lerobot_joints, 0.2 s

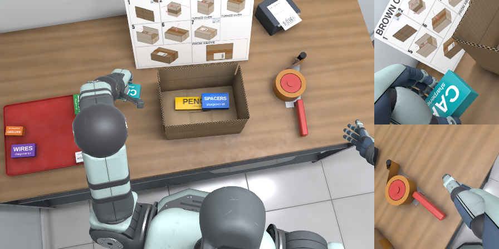R joints 150 99 41 116 64 -11 21, 438 -333 221, 31 88 -36, 43 -46 -77, 24, tips 46 87 62, 22 120 82, 4 127 88, -15 121 82. L joints 154 1 -25 127 -18 -1 -13, 443 304 220, -14 0 -99, -99 -5 14, 41, tips 13 -13 105, 18 -66 105, 3 -66 105, -11 -65 102. Torso joints 782. Base. Camera 110 62 1222, 25 4 -97, 18 -98 1
{"right_j1.pos": 150.5, "right_j2.pos": 99.2, "right_j3.pos": 41.2, "right_j4.pos": 116.0, "right_j5.pos": 64.2, "right_j6.pos": -10.6, "right_j7.pos": 21.4, "right_grip.pos": 30, "right_thumb_x.pos": 46.5, "right_thumb_y.pos": 87.2, "right_thumb_z.pos": 62.2, "right_index_x.pos": 22.3, "right_index_y.pos": 120.5, "right_index_z.pos": 81.6, "right_middle_x.pos": 3.7, "right_middle_y.pos": 127.3, "right_middle_z.pos": 87.9, "right_ring_x.pos": -14.7, "right_ring_y.pos": 121.5, "right_ring_z.pos": 81.7, "left_j1.pos": 154.2, "left_j2.pos": 0.9, "left_j3.pos": -24.9, "left_j4.pos": 126.6, "left_j5.pos": -17.9, "left_j6.pos": -0.8, "left_j7.pos": -13.3, "left_grip.pos": 51, "left_thumb_x.pos": 13.2, "left_thumb_y.pos": -12.7, "left_thumb_z.pos": 104.8, "left_index_x.pos": 17.8, "left_index_y.pos": -66.5, "left_index_z.pos": 105.2, "left_middle_x.pos": 3.1, "left_middle_y.pos": -65.8, "left_middle_z.pos": 105.2, "left_ring_x.pos": -10.7, "left_ring_y.pos": -65.1, "left_ring_z.pos": 101.9, "t1.pos": 781.6, "forward.pos": 0.0, "left.pos": 0.0, "turn_left.pos": 0.0}

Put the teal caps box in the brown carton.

{"right_j1.pos": 150.5, "right_j2.pos": 99.2, "right_j3.pos": 41.2, "right_j4.pos": 116.1, "right_j5.pos": 64.2, "right_j6.pos": -10.6, "right_j7.pos": 21.4, "right_grip.pos": 30, "right_thumb_x.pos": 46.8, "right_thumb_y.pos": 87.6, "right_thumb_z.pos": 62.4, "right_index_x.pos": 22.6, "right_index_y.pos": 119.8, "right_index_z.pos": 82.3, "right_middle_x.pos": 3.7, "right_middle_y.pos": 129.0, "right_middle_z.pos": 85.3, "right_ring_x.pos": -14.6, "right_ring_y.pos": 121.5, "right_ring_z.pos": 81.7, "left_j1.pos": 154.9, "left_j2.pos": -7.4, "left_j3.pos": -15.7, "left_j4.pos": 123.6, "left_j5.pos": -13.4, "left_j6.pos": -4.3, "left_j7.pos": 2.7, "left_grip.pos": 32, "left_thumb_x.pos": 12.6, "left_thumb_y.pos": -27.5, "left_thumb_z.pos": 102.6, "left_index_x.pos": 17.7, "left_index_y.pos": -59.1, "left_index_z.pos": 105.0, "left_middle_x.pos": 3.3, "left_middle_y.pos": -59.9, "left_middle_z.pos": 104.1, "left_ring_x.pos": -10.0, "left_ring_y.pos": -63.0, "left_ring_z.pos": 102.4, "t1.pos": 781.8, "forward.pos": -0.1, "left.pos": -0.1, "turn_left.pos": 0.0}
